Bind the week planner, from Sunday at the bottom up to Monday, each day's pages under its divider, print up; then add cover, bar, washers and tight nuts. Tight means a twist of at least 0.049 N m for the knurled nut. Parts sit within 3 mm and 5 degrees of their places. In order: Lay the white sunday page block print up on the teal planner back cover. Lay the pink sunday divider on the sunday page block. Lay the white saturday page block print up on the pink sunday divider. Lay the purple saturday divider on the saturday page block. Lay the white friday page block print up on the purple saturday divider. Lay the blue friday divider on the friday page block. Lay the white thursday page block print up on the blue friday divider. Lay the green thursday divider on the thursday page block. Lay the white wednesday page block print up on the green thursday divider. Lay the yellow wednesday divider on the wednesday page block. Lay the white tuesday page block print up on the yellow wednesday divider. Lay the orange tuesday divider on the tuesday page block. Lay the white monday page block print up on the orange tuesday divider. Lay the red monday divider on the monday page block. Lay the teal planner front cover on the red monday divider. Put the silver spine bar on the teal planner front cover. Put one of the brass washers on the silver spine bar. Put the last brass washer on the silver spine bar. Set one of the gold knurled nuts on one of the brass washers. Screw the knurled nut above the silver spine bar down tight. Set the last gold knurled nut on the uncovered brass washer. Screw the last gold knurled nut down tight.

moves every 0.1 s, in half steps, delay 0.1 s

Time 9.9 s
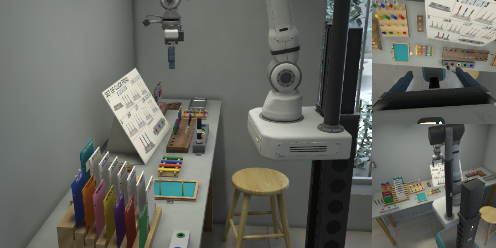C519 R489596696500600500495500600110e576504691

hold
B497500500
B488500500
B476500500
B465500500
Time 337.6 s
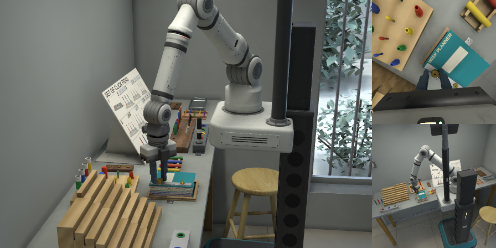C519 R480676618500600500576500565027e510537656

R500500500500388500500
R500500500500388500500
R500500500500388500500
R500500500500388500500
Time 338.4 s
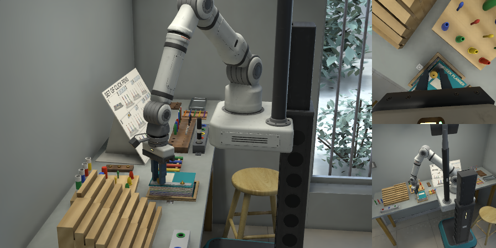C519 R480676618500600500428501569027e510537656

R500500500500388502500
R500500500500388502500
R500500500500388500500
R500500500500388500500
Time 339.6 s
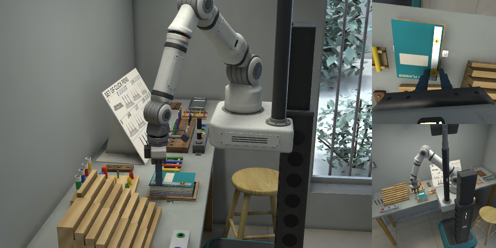C519 R480676618500600500517500401027e510537656

R500500500500434500500
hold
hold
R500500500500500500474
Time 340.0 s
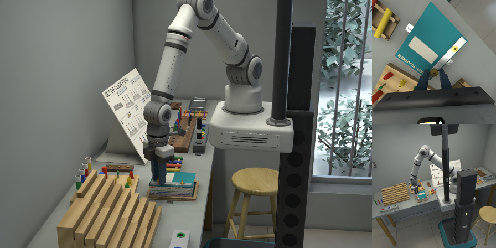C519 R480676618500600500562500422027e510537656

hold
hold
hold
R498500500500508500500
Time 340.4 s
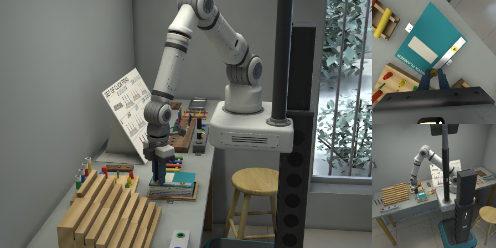C519 R480676618500600500562500422019e510537656

R498500500500544500500
R498500500500582500500
R498500500500602500500
R500500500500604500500
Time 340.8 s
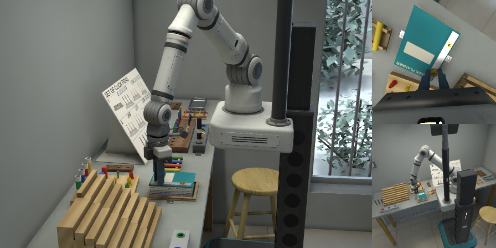C519 R480676618500600500535500406019e510537656

R500500500500604500500
R500500498498606500500
R500500498498606500500
R500500498500604500500
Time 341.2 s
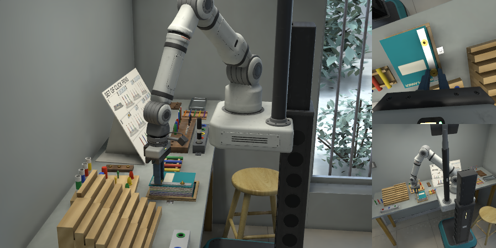C519 R480676618500600500459500409019e510537656

R500500498500604500500
R498500498500606500500
R497500497500606500500
R497500497500604500500
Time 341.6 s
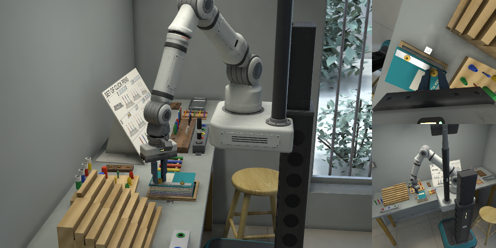C519 R480676618500600500407501464019e510537656

R497500497498604502500
R495500497498606502500
R495500497498606500500
R493500497500604500500
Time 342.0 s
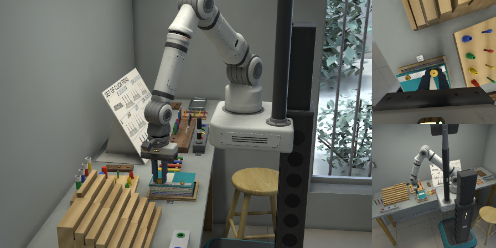C519 R481676618500600500408500540019e510537656

R493500497500604502500
R493500497498606502500
R493500497498606502500
R492500500500604502500
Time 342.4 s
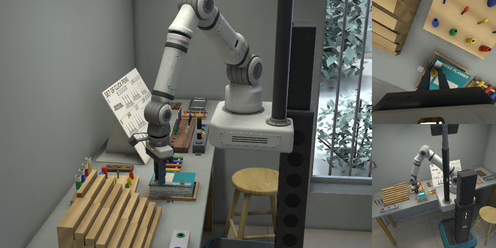C519 R481676618501600500463500593019e510537656

R492500500500604502500
R492500500500606502500
R492500502500606502500
R494500501500604502500
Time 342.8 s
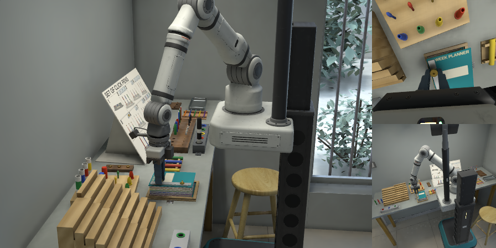C519 R481676618501600500539499592019e510537656

R494500501500604502500
R495500503500604502500
R495500503500606502500
R497500503500606502500
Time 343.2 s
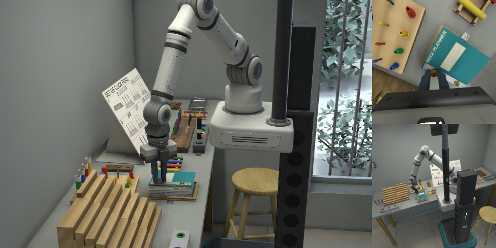C519 R480676617501600500592499539019e510537656

R497500503500604502500
R497500503500596502500
R497500503500562502500
hold
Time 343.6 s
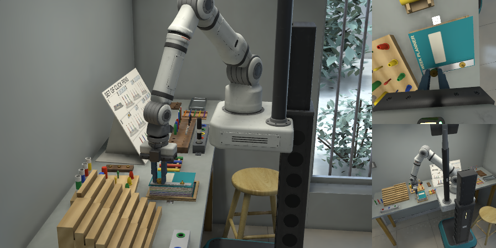C519 R480676617500600500594500465019e510537656

R497500503500504500500
hold
hold
R497500503500498502510
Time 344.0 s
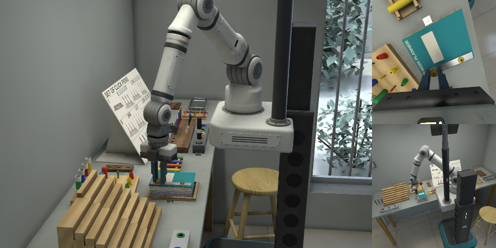C519 R480676618501600500589499455019e510537656

R497500503500498502508
hold
R500500502500500500500
R502498500500492500500
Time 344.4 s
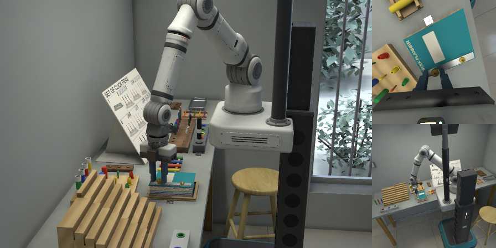C519 R480676618500600500589500455027e510537656

R500498500500456500500
R500500500500418500500
R500500500500400500500
R500500500500396500500
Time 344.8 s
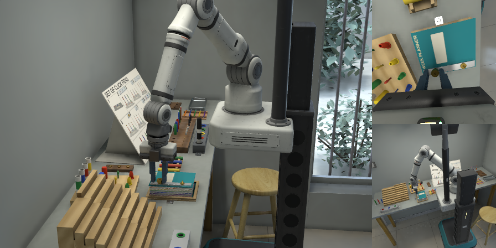C519 R480676618500600500599500485027e510537656

R500500500500394500500
R500500500500394500500
R500500500500396500500
R500500500500396500500
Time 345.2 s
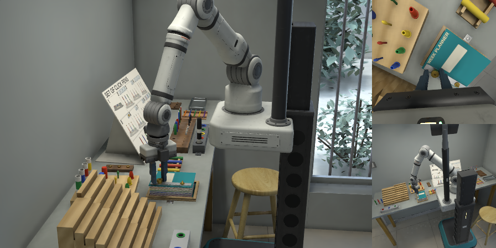C519 R480676618500600500581500559027e510537656

R500500500500396500500
R500500500500394500500
R500500500500394500500
R500498500500396500500
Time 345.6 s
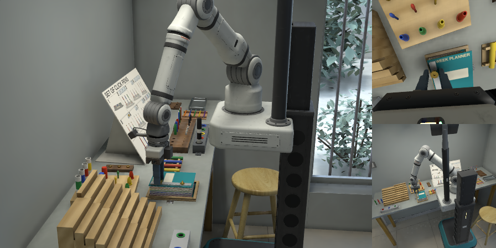C519 R480676618500600500517500599027e510537656

R500498500500396500500
R500500500500394500500
R500500500500394502500
R500500500500396502500
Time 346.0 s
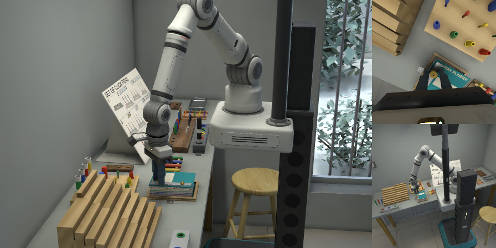C519 R480676618500600500442501582027e510537656

R502500502500396500500
R502500502502396500500
R500500500500396500500
R500500498500394500500
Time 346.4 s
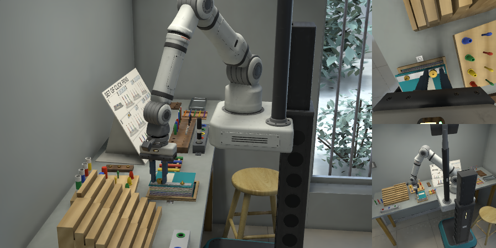C519 R480676618500600500402500518027e510537656

R500500500500394500500
R500498500500396500500
R500498500500396500500
R500500500500394500500
